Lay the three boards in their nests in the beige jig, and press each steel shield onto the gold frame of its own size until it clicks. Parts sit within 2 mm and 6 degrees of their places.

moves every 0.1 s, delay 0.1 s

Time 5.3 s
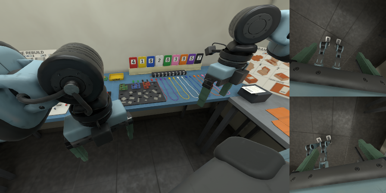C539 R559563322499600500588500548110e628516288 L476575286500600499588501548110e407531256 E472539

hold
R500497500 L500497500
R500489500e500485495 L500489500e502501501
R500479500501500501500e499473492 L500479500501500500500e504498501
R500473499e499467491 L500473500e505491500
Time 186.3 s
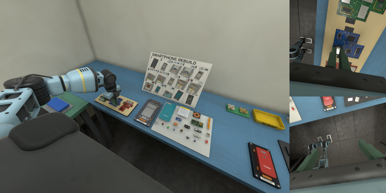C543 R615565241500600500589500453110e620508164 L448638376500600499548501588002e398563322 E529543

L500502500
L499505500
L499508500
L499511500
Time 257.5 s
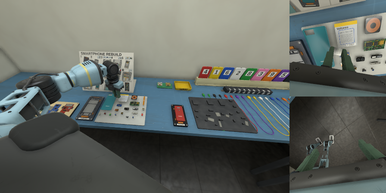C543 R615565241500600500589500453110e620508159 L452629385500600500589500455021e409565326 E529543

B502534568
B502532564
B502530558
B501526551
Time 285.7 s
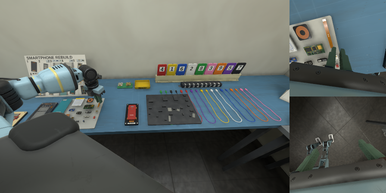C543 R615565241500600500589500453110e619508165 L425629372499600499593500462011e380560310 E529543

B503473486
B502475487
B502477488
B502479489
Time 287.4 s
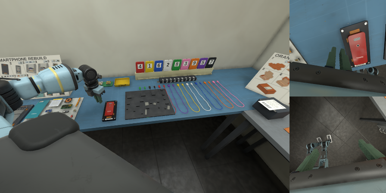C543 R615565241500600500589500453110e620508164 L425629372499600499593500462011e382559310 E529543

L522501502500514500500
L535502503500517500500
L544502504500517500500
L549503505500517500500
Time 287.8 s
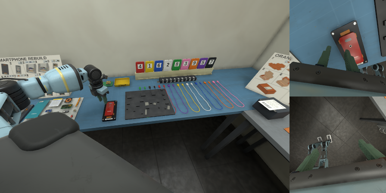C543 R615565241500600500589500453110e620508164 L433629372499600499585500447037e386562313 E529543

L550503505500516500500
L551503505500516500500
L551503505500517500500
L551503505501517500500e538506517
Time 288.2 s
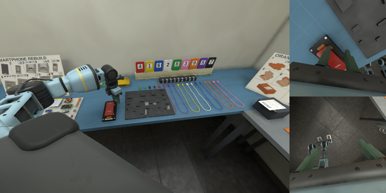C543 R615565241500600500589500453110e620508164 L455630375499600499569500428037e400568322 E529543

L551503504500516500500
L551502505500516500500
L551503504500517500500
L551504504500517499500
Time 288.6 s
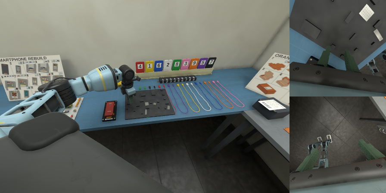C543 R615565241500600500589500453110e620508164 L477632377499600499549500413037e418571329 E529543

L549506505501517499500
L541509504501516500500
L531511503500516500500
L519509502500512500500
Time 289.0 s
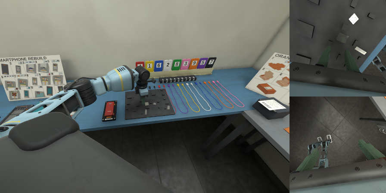C543 R615565241500600500589500453110e620508164 L497635379499600499526500403037e437573332 E529543

L510507501501508500500
L504503500501504500500
L501501500
hold
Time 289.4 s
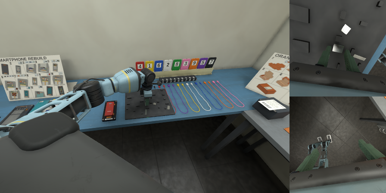C543 R615565241500600500589500453110e620508164 L503637380499600500512500401037e444574331 E529543

hold
hold
L500506499
L501511499500501499500
L501510499
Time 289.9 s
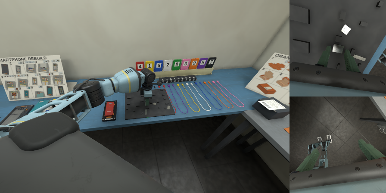C543 R615565241500600500589500453110e620508164 L503638380499600500512500401037e444574331 E529543

L501505501
L500503500
hold
hold
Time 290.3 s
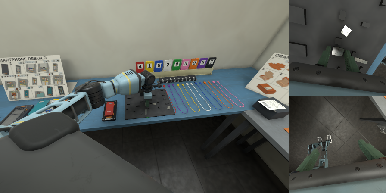C543 R615565241500600500589500453110e620508164 L504641379500600500511500401037e445575331 E529543

L500501500
hold
hold
L500501500500500500489
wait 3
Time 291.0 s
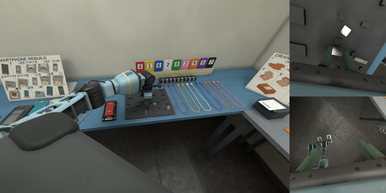C543 R615565241500600500589500453110e620508164 L504641379500600500512500401029e445576331 E529543

L500498500500500500496
L500492500
L494484500500496500500
L483479500500490500500e479489504
L469481500500485500500
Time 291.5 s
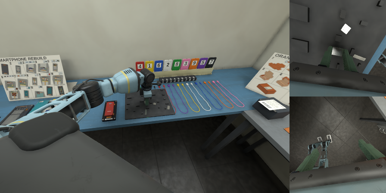C543 R615565241500600500589500453110e620508164 L502637379500600500516500401029e443574331 E529543

L459488500500484500500
L453495499499484500500
L451496499499484500500
L451495499500484500500
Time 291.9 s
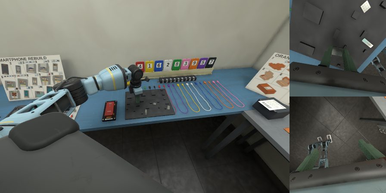C543 R615565241500600500589500453110e620508164 L484632379500600500539500408029e427572331 E529543

L452495499500485500500
L453496499499485500500
L455496499499484500500e467490489
L461496500500484501500
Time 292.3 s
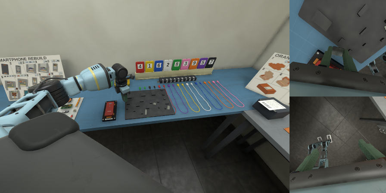C543 R615565241500600500589500453110e620508164 L463630378500600499559499419029e409570326 E529543

L470497500500484501500
L481499499500488500500
L493499500500494500500
hold
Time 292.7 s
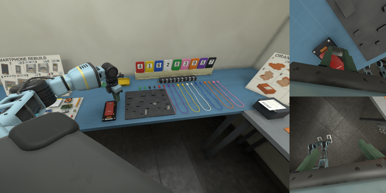C543 R615565241500600500589500453110e620508164 L452629378500600500574500433029e400567322 E529543

hold
L500500500
B500501501
B501503505
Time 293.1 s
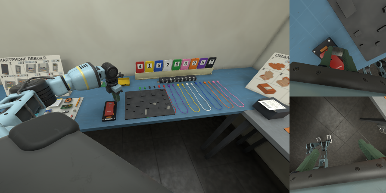C543 R615565241500600500589500453110e620508164 L452629378499600499575500433029e400567322 E529543

B502507510
B504511515
B505515520
B506518525
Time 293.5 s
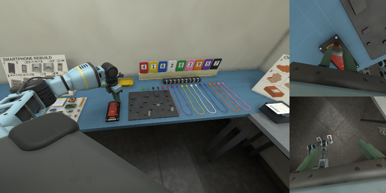C543 R615565241500600500589500453110e620508162 L452628378499600500574500433029e401567322 E529543

B506521530
B507524534
B508527538
B509530542
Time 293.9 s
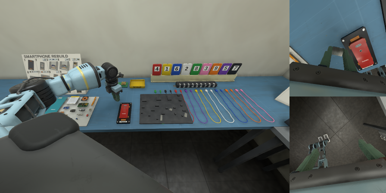C543 R615565241500600500589500453110e620508161 L452628378499600500574500433029e402567322 E529543

B510532545
B510534548
B511536551
B511537553
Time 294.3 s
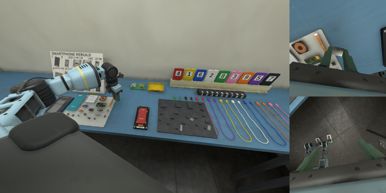C543 R615565241500600500589500453110e620508160 L452629378499600499574500433029e403567322 E529543

B511538554
B511539555
B511540555
B511540555
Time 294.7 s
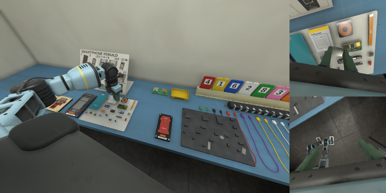C543 R615565241500600500589500453110e620508159 L452629378499600499574500433029e404567322 E529543

B512540555
B512538554
B511537553
B510536551
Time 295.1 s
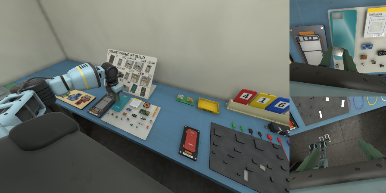C543 R615565241500600500589500453110e620508159 L452629378499600499574500433029e403567322 E529543

B510535548
B509532545
B509530542
B508527539
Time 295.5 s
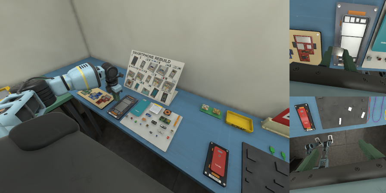C543 R615565241500600500588500453110e621508160 L452629378499600499574500433029e403567322 E529543

B508524535
B507521530
B506518525
B504515521
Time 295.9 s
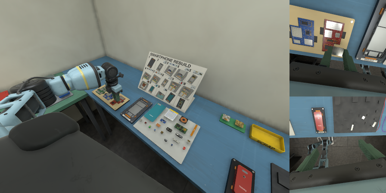C543 R615565241500600500588500453110e620508162 L452629378499600499574500433029e402567322 E529543

B503511516
B503507510
B502504505
L501500500
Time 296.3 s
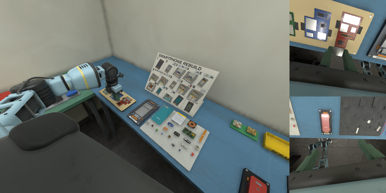C543 R615565241500600500588500453110e620508163 L452629378499600499574500433029e401567322 E529543

hold
hold
hold
hold
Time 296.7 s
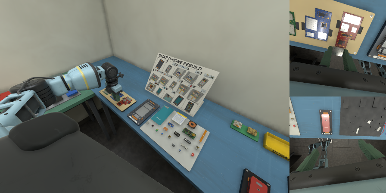C543 R615565241500600500589500453110e620508164 L452629378499600500574500433029e400567322 E529543

L503507500
L506515500
L508520500500501500500
L507520500
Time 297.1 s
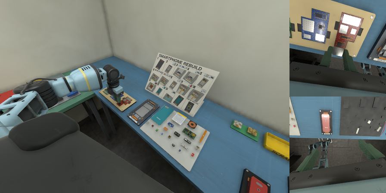C543 R615565241500600500589500453110e620508164 L454633378499600499574500433029e401568322 E529543

L506515500
L503508500
L501503500
hold
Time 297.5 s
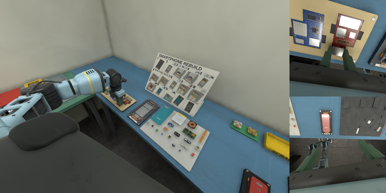C543 R615565241500600500589500453110e620508164 L456638378499600499574500433029e404571323 E529543

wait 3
L501503500
L501505500
L500504500500501500500
hold
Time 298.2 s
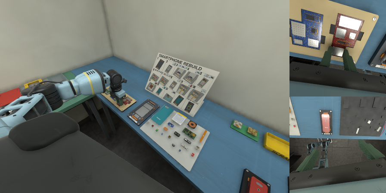C543 R615565241500600500589500453110e620508164 L456639378499600499574500433029e404572323 E529543

L500501500500500500500
hold
L500501500500500500510
L500501500500500500505
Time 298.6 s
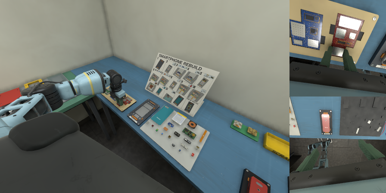C543 R615565241500600500589500453110e620508164 L456639378500600499573500432030e404572323 E529543

hold
L500498499
L500495500
hold
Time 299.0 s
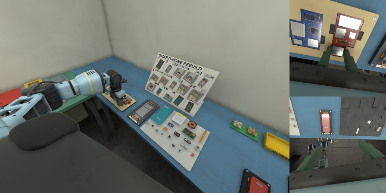C543 R615565241500600500589500453110e620508164 L456639378500600499573500432034e404572323 E529543

hold
hold
L500500500500500500466
hold
hold
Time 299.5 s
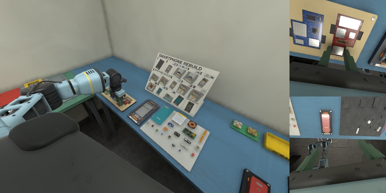C543 R615565241500600500589500453110e620508164 L456638378500600499573500432032e404571323 E529543

hold
hold
hold
hold
L500503499
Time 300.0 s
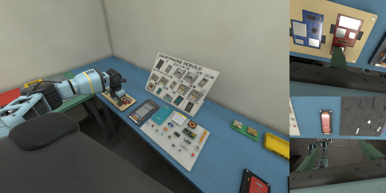C543 R615565241500600500589500453110e620508164 L456638378500600499573500432000e404571323 E529543

L500508499
L500512500
L500515500
L500516500
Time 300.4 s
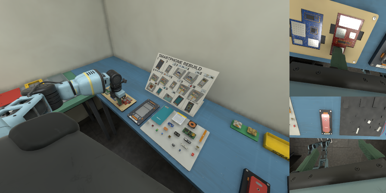C543 R615565241500600501589500453110e620508164 L456640379500600500574500432000e404572324 E529543

L500513500
L500504500
L500492500
L502476502
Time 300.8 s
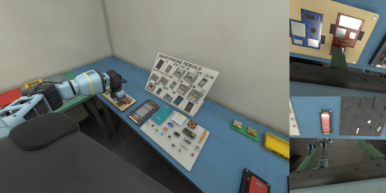C543 R615565241500600500589500453110e620508164 L456639378499600499574500432000e404572323 E529543

L504464504
L504475503
L502491501
hold
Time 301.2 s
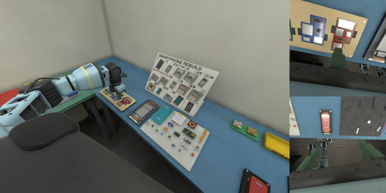C543 R615565241500600501589500453110e620508164 L457629379500600500573500432000e404569324 E529543

hold
hold
L500500500 B500498499
B499496496
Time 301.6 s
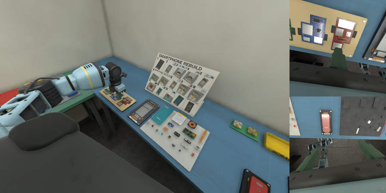C543 R615565241500600500589500453110e620508164 L457629379500600499573500432000e404569324 E529543

B498493493
B497491490
B497488488
B496485486
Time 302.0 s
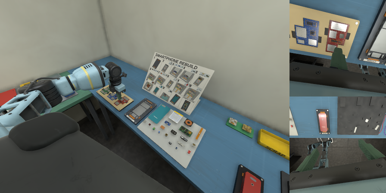C543 R615565241500600500589500453110e620508165 L457629379500600499573500432000e403569324 E529543

B496483483
B495481480
B494478478
B493476476
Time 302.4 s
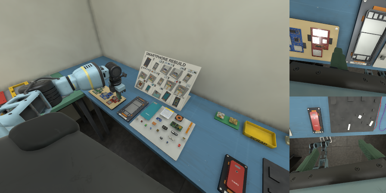C543 R615565241500600500589500453110e620508165 L457629379500600499573500432000e402569324 E529543

B493474474
B492471471
B492469469
B491468468
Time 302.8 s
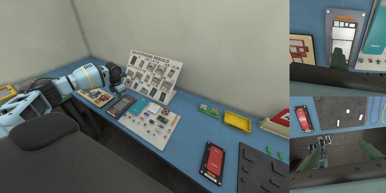C543 R615565241500600500588500453110e619508166 L457629379500600499573500432000e401569324 E529543

B491467467
B490466465
B490464463
B489463462
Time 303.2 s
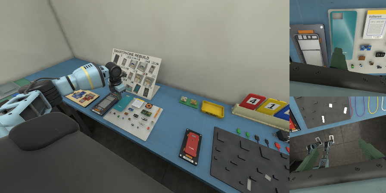C543 R615565241500600500589500453110e619508167 L457629379500600499573500432000e401569324 E529543

B489462462
B489461461
B489461460
B489461460
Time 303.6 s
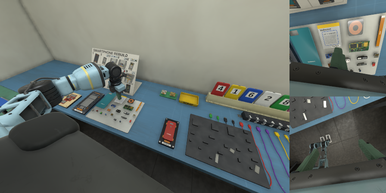C543 R615565241500600500589500453110e619508167 L457629379500600499573500432000e401569324 E529543

B489460460
B489460460
B488460460
B488461461
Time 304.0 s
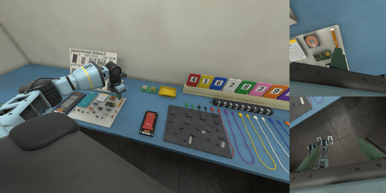C543 R615565241500600500589500453110e619508167 L457629379500600499573500432000e400569324 E529543

B489462461
B490463462
B490463463
B490464464
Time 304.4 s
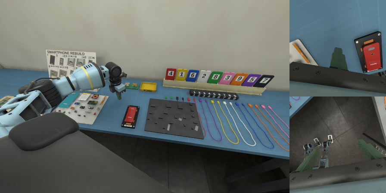C543 R615565241500600501589500453110e619508167 L457629379500600499573500432000e401569324 E529543

B490466465
B491467467
B491469469
B492471470
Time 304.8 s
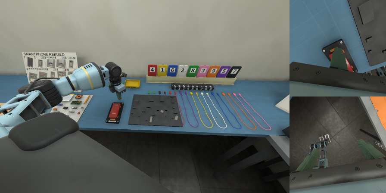C543 R615565241500600501589500453110e619508166 L457629379500600499573500432000e401569324 E529543

B493472472
B493474474
B493477477
B494479479
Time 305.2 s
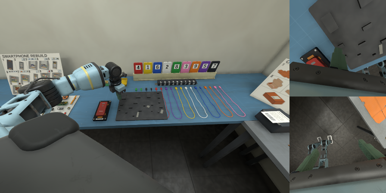C543 R614565241500600501589500453110e619508166 L457629379499600499573500432000e402569324 E529543

B495481481
B496484484
B497487487
B498489489
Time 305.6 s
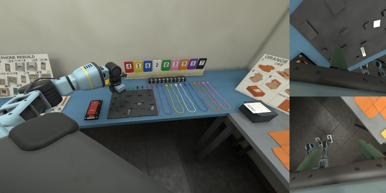C543 R614565241500600501589500453110e619508165 L457628379499600499574500432000e403569324 E529543

B498492491
B498494494
hold
hold
